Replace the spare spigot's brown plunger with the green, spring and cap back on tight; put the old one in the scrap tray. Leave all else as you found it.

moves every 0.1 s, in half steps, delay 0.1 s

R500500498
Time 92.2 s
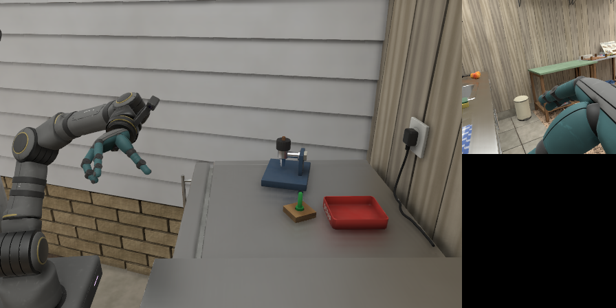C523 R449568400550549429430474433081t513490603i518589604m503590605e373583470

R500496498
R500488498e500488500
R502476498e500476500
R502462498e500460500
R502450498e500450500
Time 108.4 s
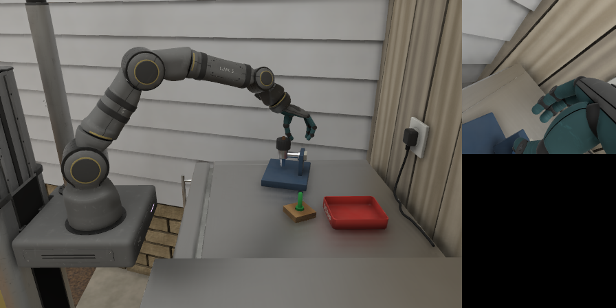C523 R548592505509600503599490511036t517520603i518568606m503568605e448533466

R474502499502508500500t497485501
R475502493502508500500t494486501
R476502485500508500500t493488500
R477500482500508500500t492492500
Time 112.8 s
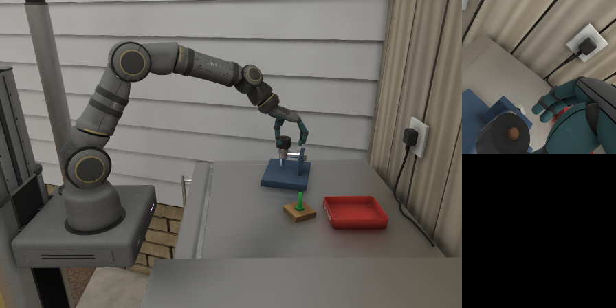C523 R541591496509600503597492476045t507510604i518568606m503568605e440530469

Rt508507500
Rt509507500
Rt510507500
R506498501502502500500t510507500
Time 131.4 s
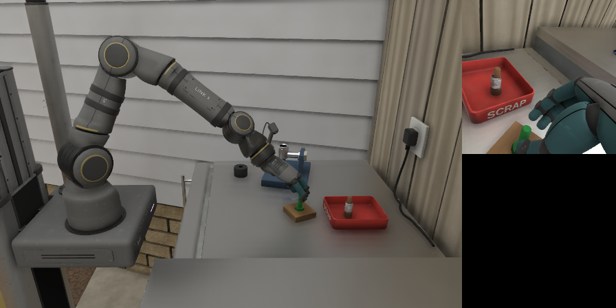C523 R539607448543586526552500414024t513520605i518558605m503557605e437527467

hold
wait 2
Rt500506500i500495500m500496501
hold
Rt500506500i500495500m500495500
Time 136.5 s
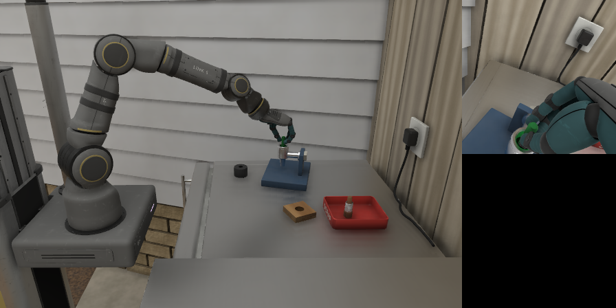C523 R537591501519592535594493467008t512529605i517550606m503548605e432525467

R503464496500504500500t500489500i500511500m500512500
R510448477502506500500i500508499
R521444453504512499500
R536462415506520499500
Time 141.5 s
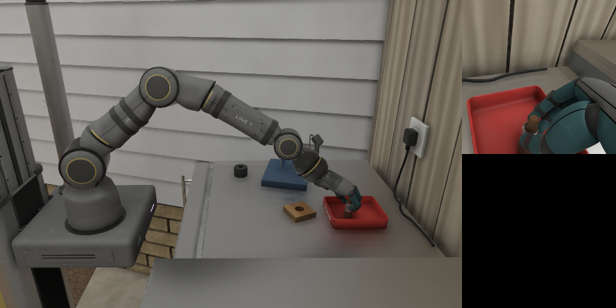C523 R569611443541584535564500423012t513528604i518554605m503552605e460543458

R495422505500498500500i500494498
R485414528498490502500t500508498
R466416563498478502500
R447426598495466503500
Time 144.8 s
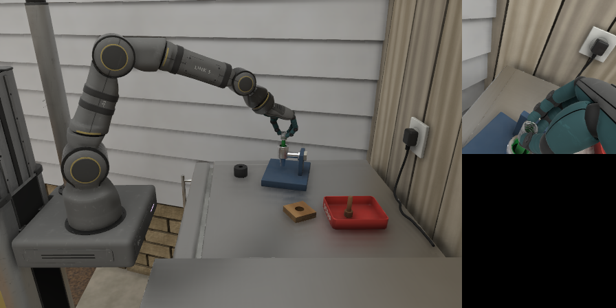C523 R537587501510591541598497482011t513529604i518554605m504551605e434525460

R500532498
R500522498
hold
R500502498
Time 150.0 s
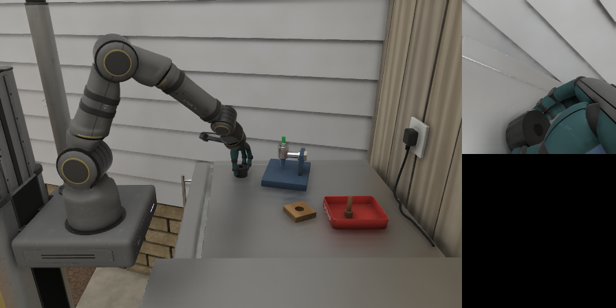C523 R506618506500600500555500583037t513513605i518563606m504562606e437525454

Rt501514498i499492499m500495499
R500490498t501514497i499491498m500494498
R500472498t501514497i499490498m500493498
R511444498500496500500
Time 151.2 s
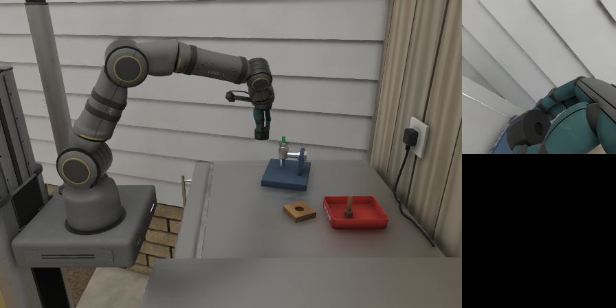C523 R523585504500600500529500596035t513514604i518562606m503562606e445530453

R574506487500466500500
R542522492502472500500
R517522495
hold
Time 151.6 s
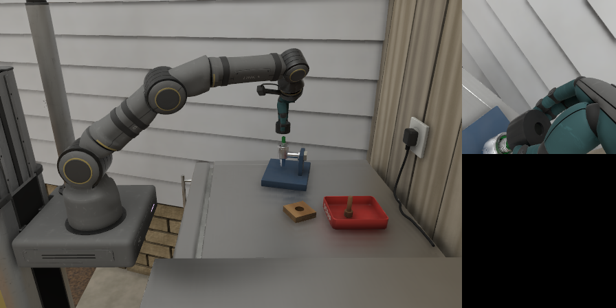C523 R536582502500600500511500599035t513514604i518562606m503562606e462545456

R502504500500498498500
R500500500
hold
hold
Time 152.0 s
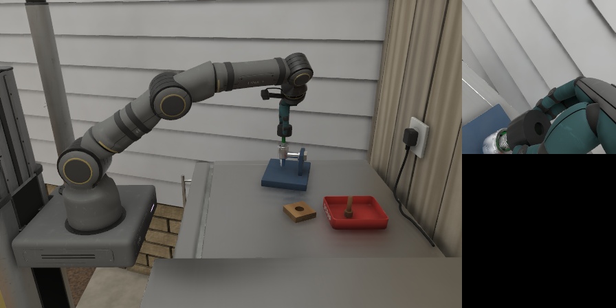C523 R537584502500600500505500600035t513514604i518562606m503562606e464547456

R498510500500498500500
R498524500500494500500
R498536500
R500540500
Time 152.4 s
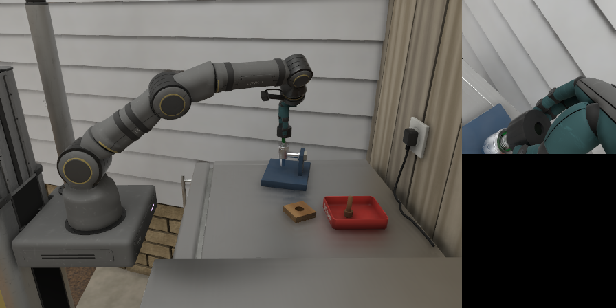C523 R537585502500600500504500600035t513514604i518562606m503562606e464547456

R498538500500498500500
R498532498
R498522498
hold
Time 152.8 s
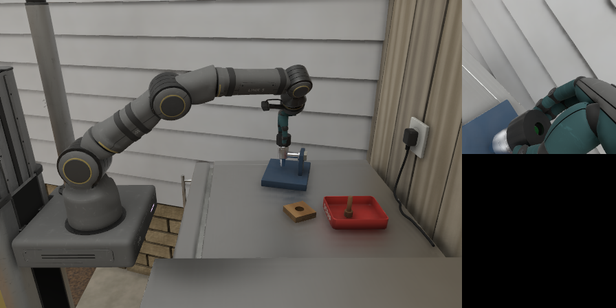C523 R537591502500600500503500600035t513514604i518562606m503562606e464547455

hold
hold
R502500498500510500500
R502502498500524500500
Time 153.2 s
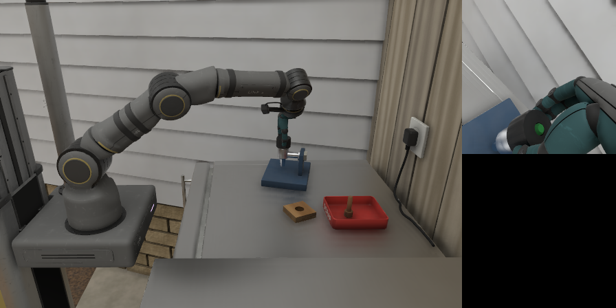C523 R537593502500600500503500600035t513514604i518562606m503562606e464547455

R502502498500548500500
R502502498500568500500
R502502498500588500500
R502502498500600500500
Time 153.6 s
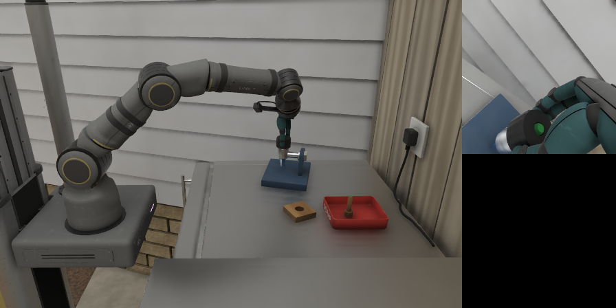C523 R537593502500600500529500596035t513514604i518562606m503562605e459541454

R500502498500608500500
R500502498500610500500
R500502498500610500500
R500502498500610500500
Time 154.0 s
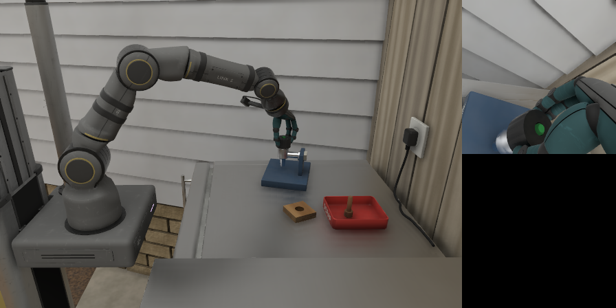C523 R537593502500600500573500568035t513514604i518562606m503562605e447531458

R500502498500610500500
R500500498498604500500
R500500498498576500500
hold
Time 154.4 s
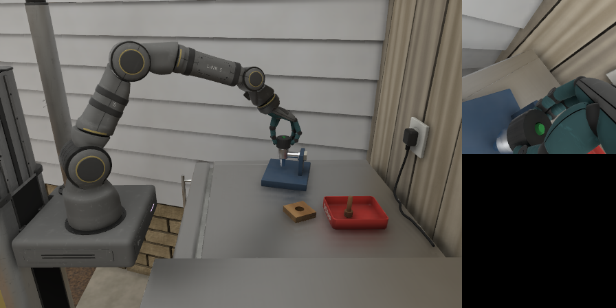C523 R537593502499600501599500513035t513514604i518562606m503562605e440529468

R500500498498516500500
hold
hold
hold
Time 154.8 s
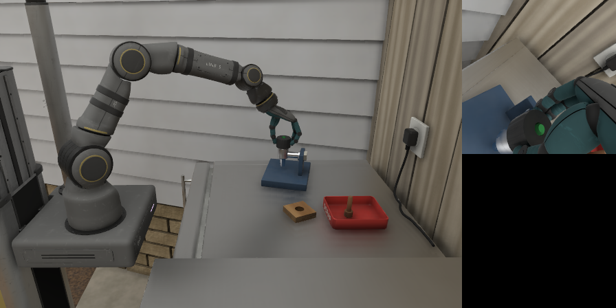C523 R537593502500600500600500495035t513514604i518562606m503562605e439530472

R507496497501500496500t500507499i499495499m501497499
R513494498503498494500t501500500i500499500m500499500
R514490501504498491500t500499500i500501500m500501500
R515490505504496489500i500503500m500503500
R515488509504498489500t500502500i500504500m500504500
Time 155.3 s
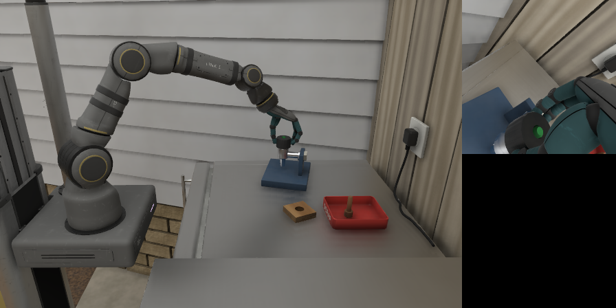C523 R538593502502600501600498495038t513511604i518561605m503561605e439530472

R516488513504496489500t501503500i500504500m500504500
R519490516t502503500i500504500m500504500
R521494516503496494500t502506500
R524496513t502508500
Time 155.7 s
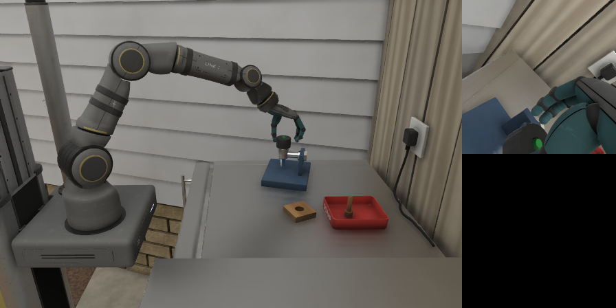C523 R541592504508600503600492497051t512502604i518566606m503566605e439530473

R527498507500496498500t501510500
R528498501500496500500t499511499
R530498493500496500500t497512499
R527498487500496500500t496511499
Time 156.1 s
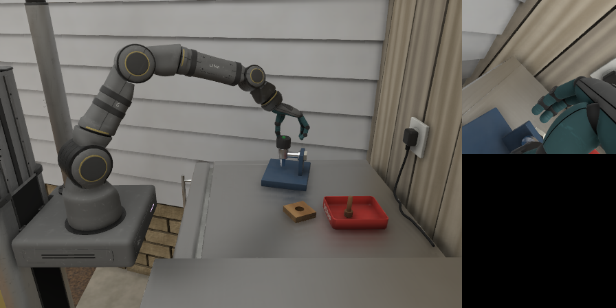C523 R544591506509599504600491499051t517505604i518568605m503568605e442532474

R524498480500494500500t494509500
R518500477t492505500
R513500474500494500500t491501500
R507500473500494500500t490498500
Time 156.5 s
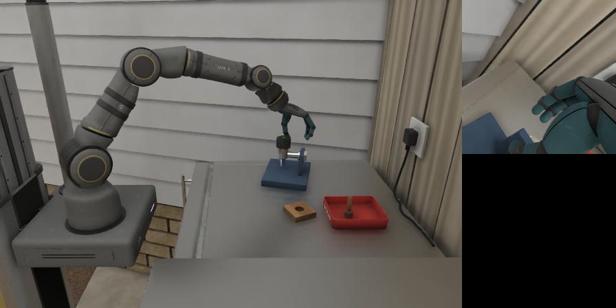C523 R548591505509600504600491501040t519515604i518568605m503568605e445534473

R501500472498494500500t490494500
R495502471498494500500t491490500
R488502475498494500500t493487500
R483504481500494500500t496485501
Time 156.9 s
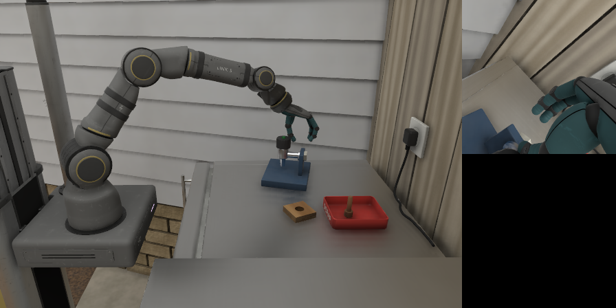C523 R549591501509600504599491504035t510520603i518568605m503568605e445533471

R478502486500494500500t500485501
R475502491500494500500t503486501
R474500495500494500500t506489500
R475500502t507492500
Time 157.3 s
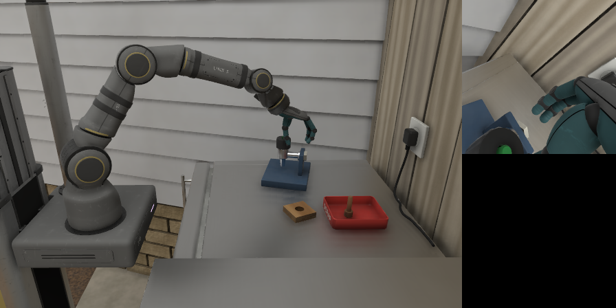C523 R547591498509600503599491507045t505510604i518568605m503568605e443531468

R476500508500494500500t508495500
R477500514t508498500
R481500517500494500500t508500500
R486498522t507502500
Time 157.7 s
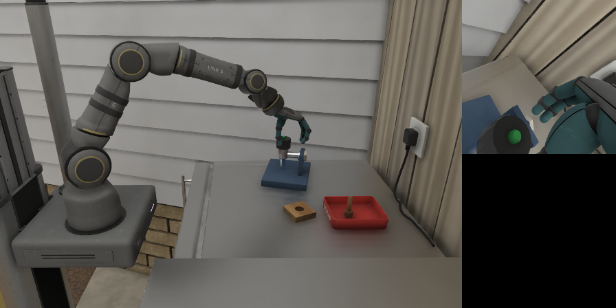C523 R542592498509600504599491510054t509502604i518568605m503568605e440529467

R491500525500494500500t507504500
R495500528t506505500
R501500527500494500500t505506500
R509500526t503507500
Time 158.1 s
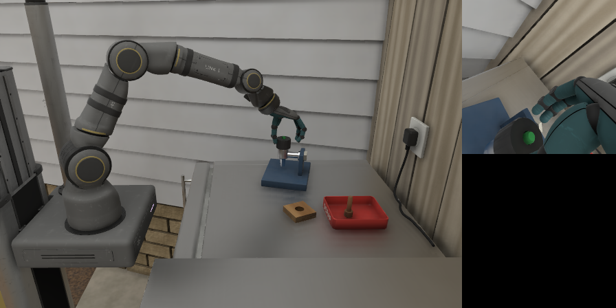C523 R540592502509600504599491513053t514502604i518568605m503568605e439529468

R514500523500494500500t501508500
R519498520t500508500
R522498512500494498500t498509500
R525498507t497509500
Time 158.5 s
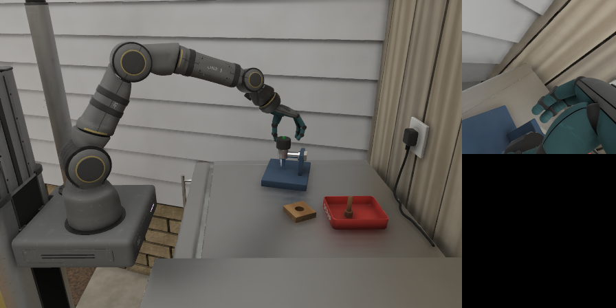C523 R541592506509600504598491515051t517504604i518568605m503568605e441530469

R528498501500494498500
R527500495t495508500
R527500489500494500500t494506499
R524500482500494500500t492504499
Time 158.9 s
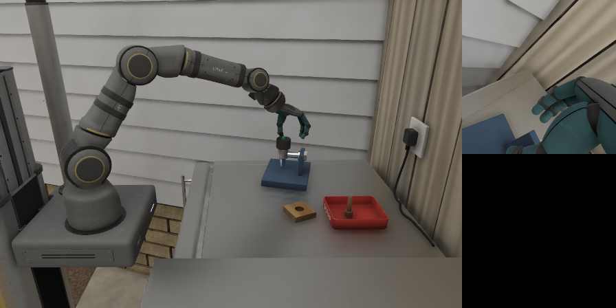C523 R545592508509599504598490518045t519510604i518568605m503568605e444532470

R518500477t491502499
R513500472500494500500t490498500
R507502471t490495500
R502502470498494500500t491491501
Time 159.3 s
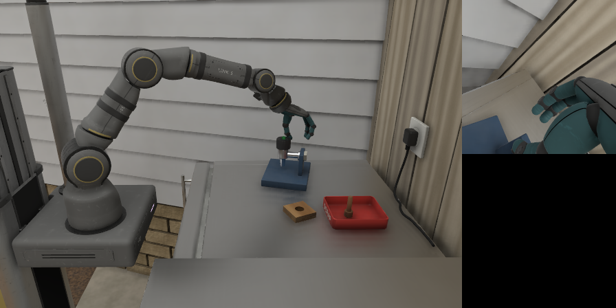C523 R548592506509599504597490520037t517518603i518568605m503568605e447533469

R495502473t492488501
R488502477500496500500t495486501
R483504481500496500500t499485500
R479502484500496500500t502485500
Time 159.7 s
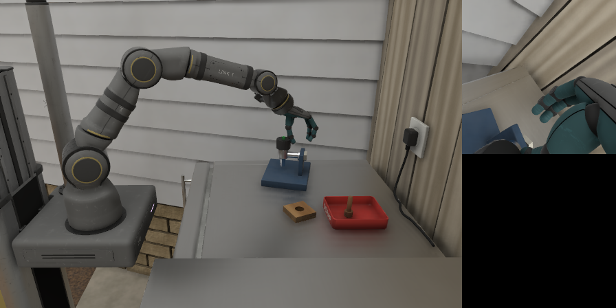C523 R549592502509600503597490523038t507517603i518568605m503568605e447533466

R476502489500496500500t505488500
R474500495500496500500t507491500
R473500501t508495500
R476498508t508498500
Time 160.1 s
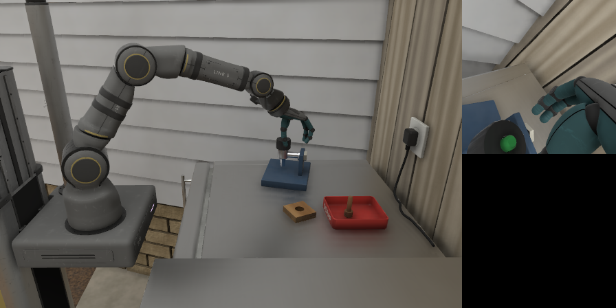C523 R545592499509600504596490525052t506504604i518568605m503568605e444530464

R478498510500498500500t508501500
R486498510t507503500
R493498507t507505500
Rt506506500
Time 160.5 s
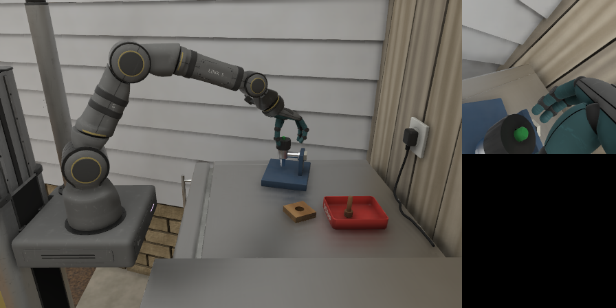C523 R542592500509600504596490526053t511502603i518568605m503568605e441529464

Rt506507500
Rt505508499
hold
R501498506t505508499
R500498510500498498500
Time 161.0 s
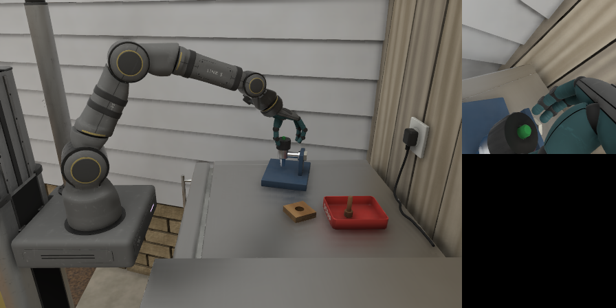C523 R541592500509600503596491527050t513505604i518568605m503568605e441529464

R497498516500496498500t505508500
R496498524t506508500
R499498528500496500500t506509500
R503498529500494500500
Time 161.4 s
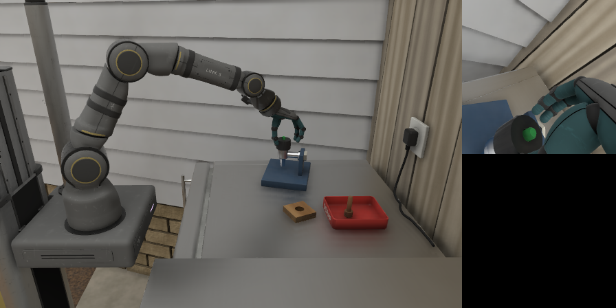C523 R540592502509600503595490529050t513505604i518568605m503568605e440528464

R509498526500494500500t504511499
R514500523500494500500t501512499
R517500519500494500500t499512499
R521498516500492498500t496511500
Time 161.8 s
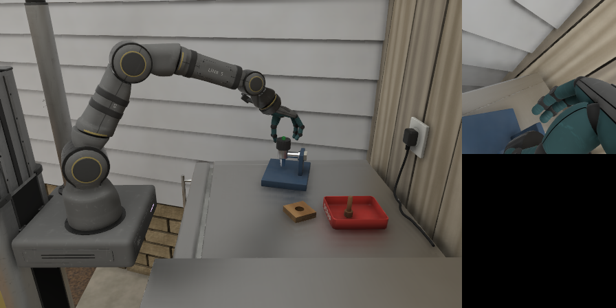C523 R540593507509600503594491532047t519508604i518568605m503568605e442529465

R524498511500492498500t495508500
R526498505500492498500t494506500
R527498497500492500500t493504500
R526500493500490500500t492501500
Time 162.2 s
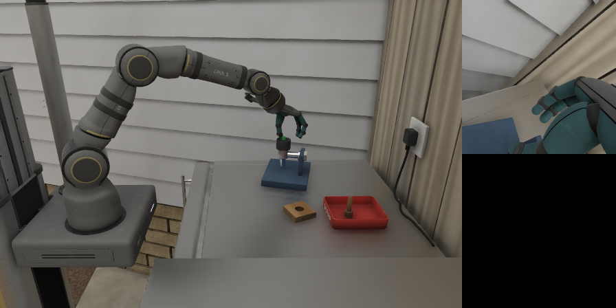C523 R543592509509600504593490535041t518515604i518568605m503568605e445531466

R525500486500490500500t492499500
R522500480500490498500t491497500
R517500475498490498500t491494500
R509502471498490500500t491492500
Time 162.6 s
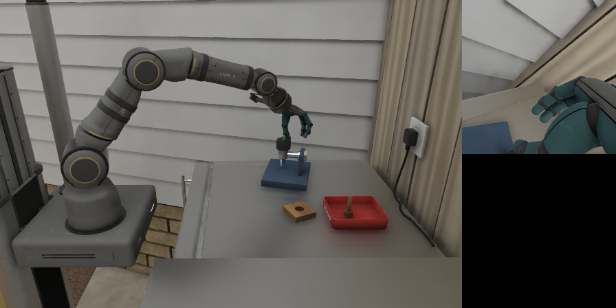C523 R547592509509600504591490540037t516519604i518568605m503568605e448533465

R503504472498490500500t492488500
R497504471500492500500t494486500
R490502476500490500500t497484500
R486502479500492500500t501483500
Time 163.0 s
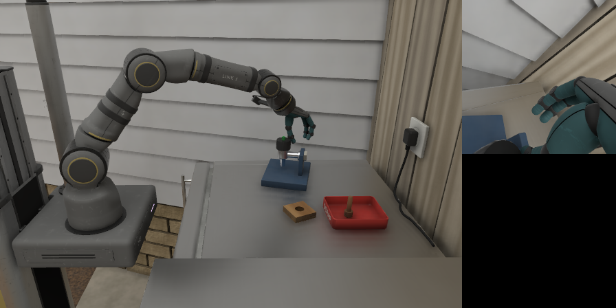C523 R548592504509599504589490545038t506517603i518568605m503568605e450534462

R481502484500490500500t504485500
R478502488500492500500t506489500
R475500493500492500500t508493500
R474500497500492500500t508498500
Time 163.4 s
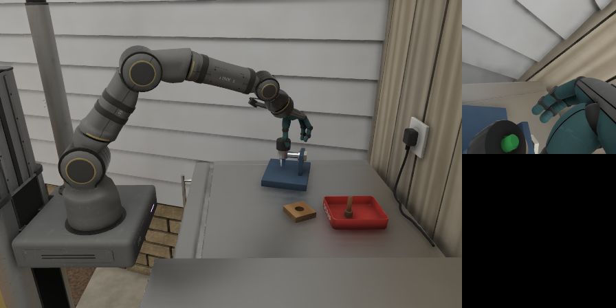C523 R546593501509599504586490550052t507503603i518568605m503568605e448532459

R475500504500492502500t508501500
R476502508497494506500t508504500
R477504506497494508500t507506500
R474506499496494509500
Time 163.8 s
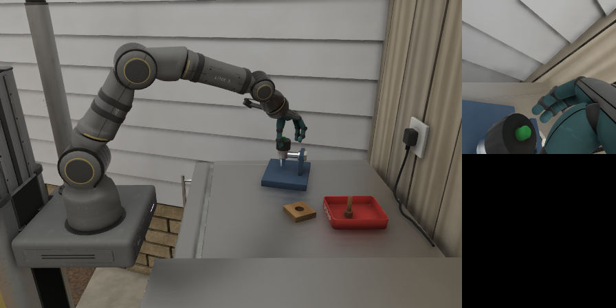C523 R542593501508600503584492553052t511503603i518568605m503568605e446531458

R474508497496496511500t507504500
R482506499496496511500
R492506501496498509500t499503501i500501500m500501500
Rt496503501
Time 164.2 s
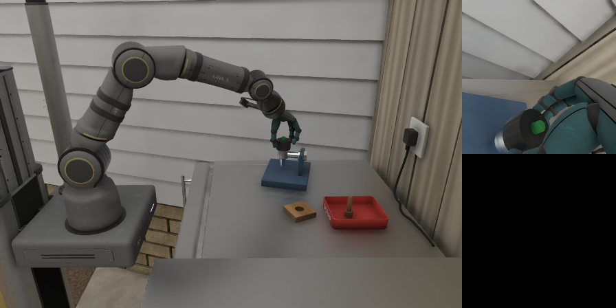C523 R538594501502600501583498556047t517508603i518568605m503568605e445530458

hold
hold
hold
Rt499505501i500495500m500495500
R498498500500502502500
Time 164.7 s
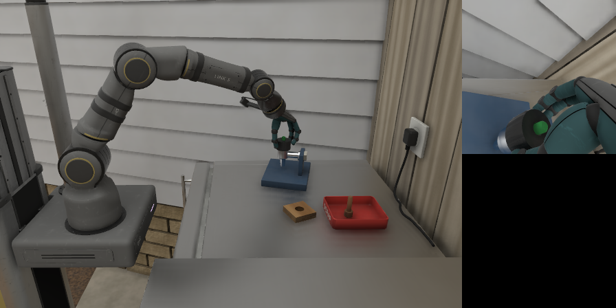C523 R538595502500600500583500556045t513511604i518568605m503568605e446530458

R498498500500506502500t500505500i500495500m500495500
R500498500500508500500t500499500i500494500m500495500
R500498498500510500500t500501500i500499500m500499500
R500500498500512500500t501516497i499491498m500496498
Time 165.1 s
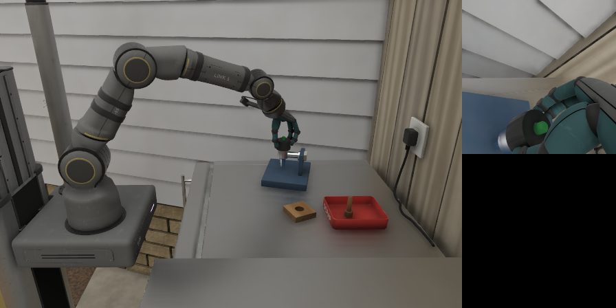C523 R537595502500600500584500554038t512513605i518564606m503563606e445530458

R500500498500518500500t503531491i499482495m500492497
R500500498500524500500t505539485i499475492m500487496
R500498498500532500500
R502498498500538500500t507538485i499474491m501486496
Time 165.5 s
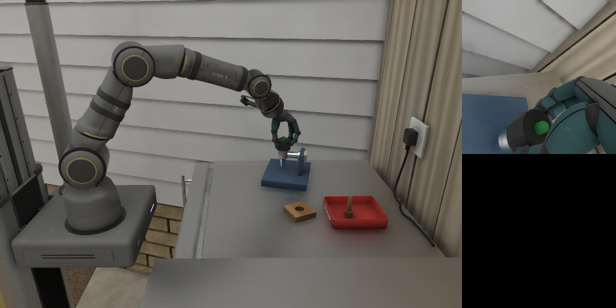C523 R537595502500600500589500545033t510516604i518562605m503561605e444530460

R502498498500544500500
R502498498500546500500t507536486i499476492m501487496
R500500498500546500500t508532489i498479494m500489497
R500500498500546500500t509526492i498484495m500491497
